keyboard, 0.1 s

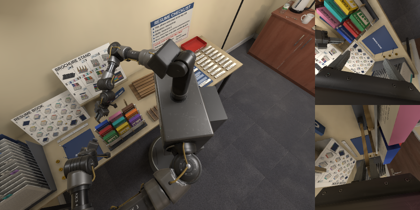R -457 945 425, -54 74 -40, 60 0 -80, 13. L -400 829 185, -39 83 40, -33 28 -90, 98. Base. Camera 1184, -3 87 49, 100 3 0

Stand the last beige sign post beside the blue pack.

R> z16
